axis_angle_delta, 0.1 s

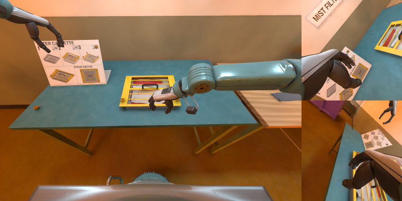R 405 -45 139, 0 1 -100, 38 93 1, 47, tips 15 16 124, 24 78 126, 7 77 125. L 609 431 333, 0 0 -100, -96 30 1, 46, tips 16 -16 124, 24 -78 126, 6 -77 125. Base. Head 0 50. Camera 138 -2 520, 64 0 -77, 0 -100 0

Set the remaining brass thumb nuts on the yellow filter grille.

right position: 0.0 0.1 0.0; rotation: -0.95 -0.26 -0.17 0.1; gripper: 4.7; thumb: 0.0 0.0 0.0; index: 0.0 0.0 0.0; middle: 0.0 0.0 0.0
left position: 0.0 0.1 0.0; rotation: -0.86 -0.44 0.24 0.1; gripper: 4.6; thumb: 0.0 0.0 0.0; index: 0.0 0.0 0.0; middle: 0.0 0.0 0.0
base: -0.4 1.3 -0.6
head: -0.2 0.0
